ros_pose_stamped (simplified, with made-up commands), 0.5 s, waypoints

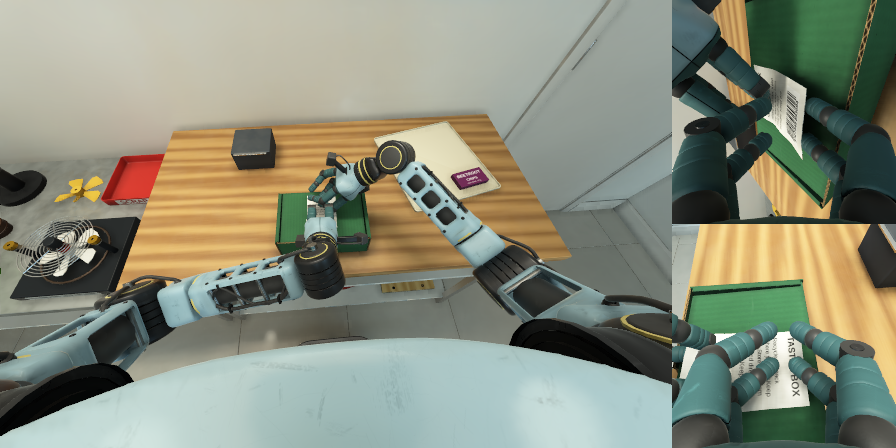R 492 6 108, 10 76 -64, 99 -12 1, 9, tips 18 -13 131, 19 13 131, -19 12 131, -19 -12 130. L 412 1 113, 77 -2 -64, -64 2 -77, 27, tips 19 25 131, 19 -18 131, -19 -19 131, -19 22 131. Base. Head -5 60. Camera 116 -7 618, 49 -4 -87, -9 -100 0
right_pose: {position: {x: 0.4922, y: 0.0055, z: 0.1077}, orientation: {x: -0.676, y: -0.603, z: -0.320, w: 0.279}}
right_gripper: {position: 0.0094}
right_thumb: {thumb_x: 0.0185, thumb_y: -0.0131, thumb_z: 0.1310}
right_index: {index_x: 0.0186, index_y: 0.0126, index_z: 0.1308}
right_middle: {middle_x: -0.0186, middle_y: 0.0118, middle_z: 0.1307}
right_ring: {ring_x: -0.0186, ring_y: -0.0123, ring_z: 0.1304}
left_pose: {position: {x: 0.4123, y: 0.0007, z: 0.1131}, orientation: {x: -0.630, y: 0.652, z: -0.303, w: 0.294}}
left_gripper: {position: 0.0271}
left_thumb: {thumb_x: 0.0186, thumb_y: 0.0252, thumb_z: 0.1308}
left_index: {index_x: 0.0186, index_y: -0.0181, index_z: 0.1305}
left_middle: {middle_x: -0.0186, middle_y: -0.0190, middle_z: 0.1311}
left_ring: {ring_x: -0.0186, ring_y: 0.0224, ring_z: 0.1307}
base: {forward: 0.0000, left: 0.0000, turn_left: 0.000}
head: {pan: -0.091, tilt: 1.053}

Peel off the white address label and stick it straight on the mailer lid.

right_pose: {position: {x: 0.4919, y: 0.0058, z: 0.0998}, orientation: {x: -0.677, y: -0.600, z: -0.317, w: 0.284}}
right_thumb: {thumb_x: 0.0185, thumb_y: -0.0119, thumb_z: 0.1302}
right_index: {index_x: 0.0186, index_y: 0.0134, index_z: 0.1313}
right_middle: {middle_x: -0.0186, middle_y: 0.0209, middle_z: 0.1337}
right_ring: {ring_x: -0.0186, ring_y: -0.0135, ring_z: 0.1311}
left_pose: {position: {x: 0.4089, y: 0.0008, z: 0.1120}, orientation: {x: -0.631, y: 0.652, z: -0.302, w: 0.293}}
left_gripper: {position: 0.0265}
left_thumb: {thumb_x: 0.0186, thumb_y: 0.0254, thumb_z: 0.1308}
left_index: {index_x: 0.0186, index_y: -0.0177, index_z: 0.1308}
left_middle: {middle_x: -0.0186, middle_y: -0.0179, middle_z: 0.1301}
left_ring: {ring_x: -0.0186, ring_y: 0.0210, ring_z: 0.1307}
base: {forward: 0.0001, left: -0.0001, turn_left: 0.000}
